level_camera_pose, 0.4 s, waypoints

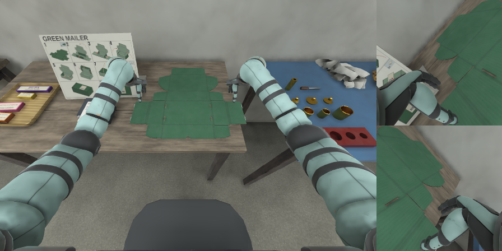R 222 493 510, 0 98 -17, 0 17 98, 70, tips 13 -2 104, 18 80 105, 3 80 105. L -233 493 511, 0 99 -17, -1 -17 -99, 69, tips 13 2 105, 18 -80 105, 4 -80 105. Base. Head 0 48. Camera 1339, 0 83 55, 100 0 0
R555623378500598483500517598070t500500500i500500500m500500500 L442623378500599483499483401069t500500500i500500500m500500500 B500500500 E500500

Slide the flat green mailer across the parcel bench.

R555624378500599483500517599071t500499500 L442624378500599483499483401070 E499500
